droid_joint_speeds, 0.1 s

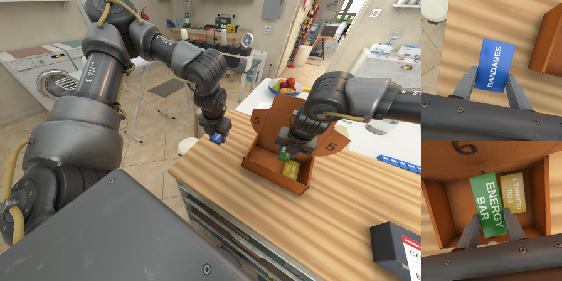R joints 110 0 -110 90 -69 6 -5, 564 -5 119, 25 2 -97, 8 -100 0, 39. L joints 122 37 -117 131 -69 0 1, 472 251 141, 26 1 -97, 2 -100 -1, 49. Torso joints 689. Base. Head 34 46. Camera 117 44 546, 58 39 -72, 56 -83 0

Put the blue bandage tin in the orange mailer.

[-0.31, -0.13, -0.17, -0.22, 0.13, -0.21, 0.08, 0.68, 0.00, -0.02, 0.00, 0.00, 0.00, 0.00, 0.03, 0.58, 0.001, 0.000, 0.000, 0.00, 0.00, 0.00]
